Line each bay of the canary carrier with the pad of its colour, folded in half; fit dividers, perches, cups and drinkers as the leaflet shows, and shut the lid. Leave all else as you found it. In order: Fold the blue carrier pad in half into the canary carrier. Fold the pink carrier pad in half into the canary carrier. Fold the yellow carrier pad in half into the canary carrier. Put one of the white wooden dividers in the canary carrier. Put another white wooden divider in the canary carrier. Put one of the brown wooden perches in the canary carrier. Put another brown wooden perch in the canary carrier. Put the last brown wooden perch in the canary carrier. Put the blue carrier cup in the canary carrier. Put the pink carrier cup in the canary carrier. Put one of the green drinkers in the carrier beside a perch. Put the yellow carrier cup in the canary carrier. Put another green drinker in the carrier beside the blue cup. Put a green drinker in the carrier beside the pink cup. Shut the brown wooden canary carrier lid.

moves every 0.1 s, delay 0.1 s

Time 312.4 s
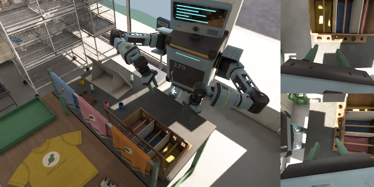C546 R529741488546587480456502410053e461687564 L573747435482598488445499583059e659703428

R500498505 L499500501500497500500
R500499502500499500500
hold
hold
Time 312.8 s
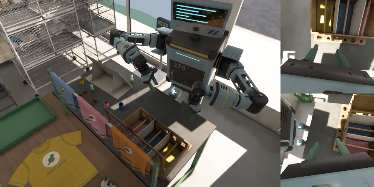C546 R529739492549586483467500406056e460688566 L573747435483598487439500579059e657703428

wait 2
B500499499
B500495496
B500491491
B501486485
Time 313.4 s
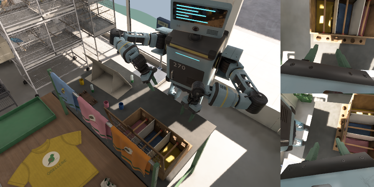C546 R528739493548586483466500406056e460688568 L571747436483598487440500580059e656703428

B501482480
B501478477
B500474473
B500470470
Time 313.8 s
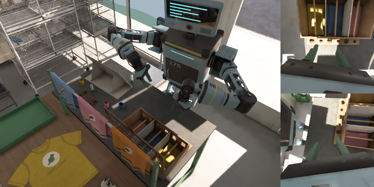C546 R517739502547586479460500408056e455688579 L557747442482598489445500584059e643703428

R499500501 B501468467
B501466464
B501465463
B500464462
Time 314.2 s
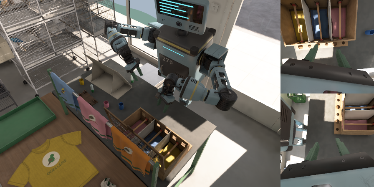C546 R502739516545586475452500412056e447688601 L536747453481598490453500588059e619703432

B500463462
B500463462
B501465463
B501467464
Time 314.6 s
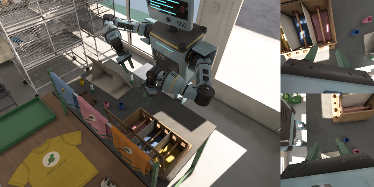C546 R483739539541586469441500420056e440688627 L509747473480598493465500594059e591703440

B501468467
B500470469
B500474473
B501478476
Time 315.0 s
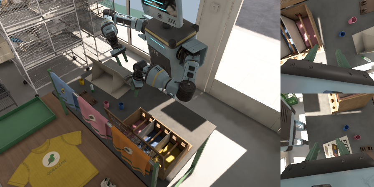C546 R471739558538586465433500426056e437688651 L490747490479598495474500597059e568703449

B501482481
B500486485
B500490490
B500495495
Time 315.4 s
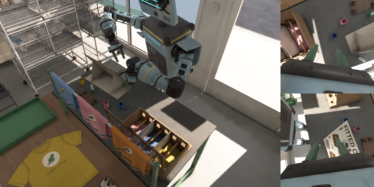C546 R465739569536586463429500430056e437688665 L481747499479598496480500598059e554703455

hold
hold
L497508500
L493516504
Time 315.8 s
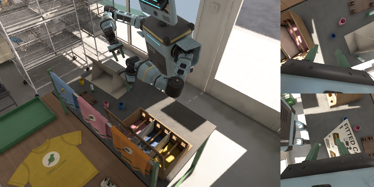C546 R465739570536586463429500430056e437688667 L480747500479598496480500598059e553703456

L490524507
L488529507
L488532506
L488532506
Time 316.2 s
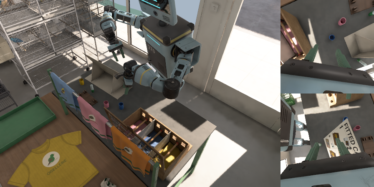C546 R465739570536586463428500430056e437688667 L475759503479598496480500598059e549708458

L487531507
L487531508e487513508
L487532507
L487531506
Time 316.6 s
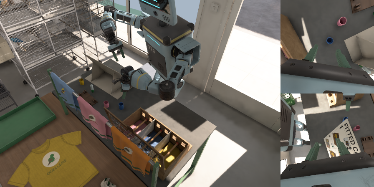C546 R465739570536586463428500430056e437688667 L470773506479598496480500598059e543714461

L488532507
L489532506
L492533504
L495534502
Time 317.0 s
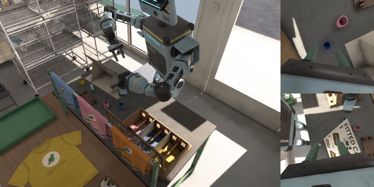C546 R465739570536586463428500430056e437688667 L465787509479598496480500598059e538722465

L498534501e497514507
L500533501e498512506
L500526500
L500519500
